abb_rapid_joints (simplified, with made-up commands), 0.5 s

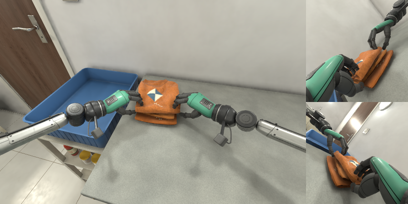R joints 57 63 -68 111 118 -5 -53, 558 -88 847, 40 50 -77, 49 59 64, 25, tips 15 29 123, 21 68 125, 4 69 125, -13 67 122, -28 69 109. L joints 54 58 -63 104 136 -11 -75, 577 85 838, 40 -52 -75, -45 60 -66, 30, tips 15 -25 124, 21 -69 125, 4 -71 125, -13 -69 122, -28 -71 110. Torso joints 189. Base. Head 2 32. Camera 190 3 1239, 73 3 -69, 3 -100 -1
T_ROB_R: MoveAbsJ [57.2,63.1,-67.7,111.1,117.8,-5.4,-53.0], v10, fine, tool0;
T_ROB_R: g_MoveTo 24.7;
T_ROB_R: Set_thumb [15.3,28.5,123.5];
T_ROB_R: Set_index [20.8,67.7,125.1];
T_ROB_R: Set_middle [3.7,68.8,125.2];
T_ROB_R: Set_ring [-12.7,66.9,121.6];
T_ROB_R: Set_little [-28.1,68.9,109.4];
T_ROB_L: MoveAbsJ [54.2,58.2,-63.3,104.3,135.8,-10.5,-74.8], v10, fine, tool0;
T_ROB_L: g_MoveTo 29.7;
T_ROB_L: Set_thumb [15.2,-25.2,123.9];
T_ROB_L: Set_index [21.2,-69.1,125.0];
T_ROB_L: Set_middle [4.1,-70.5,125.3];
T_ROB_L: Set_ring [-12.6,-68.9,121.6];
T_ROB_L: Set_little [-27.9,-70.9,109.6];
Set_torso [188.9];
Set_base [0.0,0.0,0.0];
Set_head [1.8,31.6];

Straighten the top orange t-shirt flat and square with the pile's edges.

T_ROB_R: MoveAbsJ [57.5,62.6,-68.0,110.6,117.6,-5.3,-52.8], v10, fine, tool0;
T_ROB_R: g_MoveTo 28.9;
T_ROB_R: Set_thumb [15.3,26.7,124.6];
T_ROB_R: Set_index [20.9,67.4,125.0];
T_ROB_R: Set_middle [3.7,67.1,125.4];
T_ROB_R: Set_ring [-12.7,68.2,121.6];
T_ROB_R: Set_little [-27.5,69.6,109.4];
T_ROB_L: MoveAbsJ [54.0,57.7,-63.3,103.9,135.6,-10.5,-74.9], v10, fine, tool0;
T_ROB_L: g_MoveTo 29.8;
T_ROB_L: Set_thumb [15.1,-26.0,124.8];
T_ROB_L: Set_index [21.1,-67.7,125.8];
T_ROB_L: Set_middle [4.1,-67.6,125.3];
T_ROB_L: Set_ring [-12.6,-67.7,121.6];
T_ROB_L: Set_little [-27.8,-69.7,109.6];
Set_base [-0.1,0.1,0.0];
Set_head [2.0,31.7];
